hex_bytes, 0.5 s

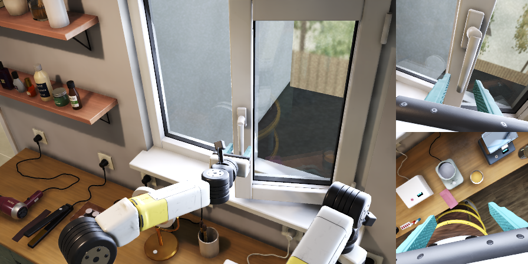R 244 896 566, 0 100 0, 67 0 -74, 110. L 66 847 1007, 31 30 90, 95 0 -32, 49. Camera 2219, -5 61 79, 100 8 0

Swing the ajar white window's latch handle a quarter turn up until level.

7FF7FF80080080080000080180090780980D80CC03
